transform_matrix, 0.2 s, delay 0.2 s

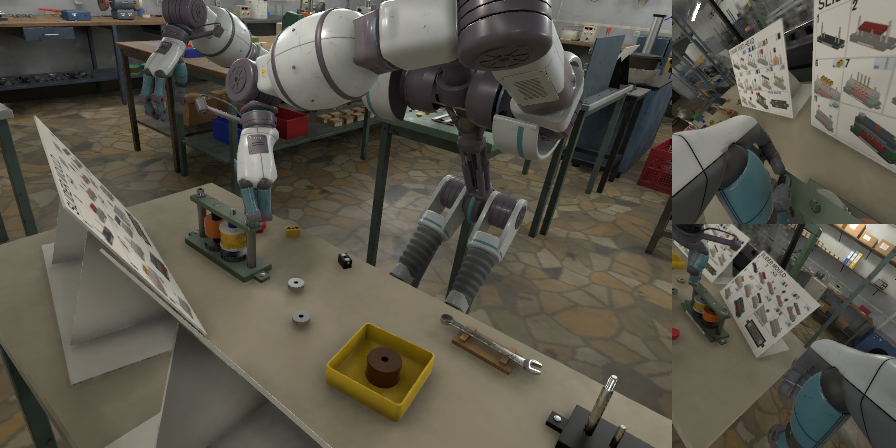R 573 -532 202, 0 0 -100, 94 35 0, 44, tips 21 26 153, 30 90 155, 6 90 154. L 684 -67 111, 0 -2 -100, -52 -85 2, 5, tips 24 -40 133, 27 -77 135, 9 -54 92. Base. Camera 1152 532 514, -67 -57 -47, -67 74 7
right matrix: -0.348 0.937 -0.002 0.573 0.937 0.348 0.001 -0.532 0.002 -0.001 -1.000 0.202; gripper: 0.044; thumb: 0.021 0.026 0.153; index: 0.030 0.090 0.155; middle: 0.006 0.090 0.154
left matrix: 0.855 -0.519 -0.001 0.684 -0.519 -0.855 -0.018 -0.067 0.009 0.016 -1.000 0.111; gripper: 0.005; thumb: 0.024 -0.040 0.133; index: 0.027 -0.077 0.135; middle: 0.009 -0.054 0.092
base: 0.000 0.000 0.000

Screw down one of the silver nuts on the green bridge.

right matrix: -0.348 0.937 0.000 0.573 0.937 0.348 0.003 -0.532 0.003 0.001 -1.000 0.202
left matrix: 0.984 0.181 -0.007 0.682 0.181 -0.984 0.002 -0.071 -0.006 -0.004 -1.000 0.112; gripper: 0.006; index: 0.027 -0.076 0.135; middle: 0.009 -0.055 0.092
